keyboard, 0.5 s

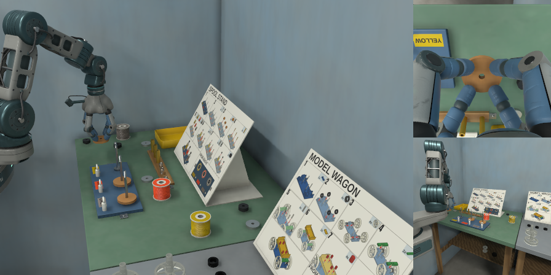R -391 640 1551, 0 100 0, 47 0 88, 35, tips 0 -27 156, 27 0 156, 0 26 155, -27 0 156. Base. Camera 1544, 0 39 92, 100 0 0

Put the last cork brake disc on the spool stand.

> d62 r51 s84 x15
